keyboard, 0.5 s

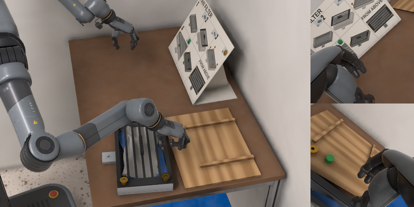R 47 1208 1156, -1 100 0, 99 1 16, 38, tips 16 19 124, 26 74 124, 6 73 124, -13 40 65. L -138 1152 1681, -2 100 1, -99 -2 -11, 46, tips 17 -16 124, 26 -78 125, 6 -78 125, -15 -78 121. Base. Camera 1307, -1 66 75, 100 1 0

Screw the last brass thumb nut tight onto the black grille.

R> d22 f25 w107 q49 thumb 1 1 1 middle 0 1 0
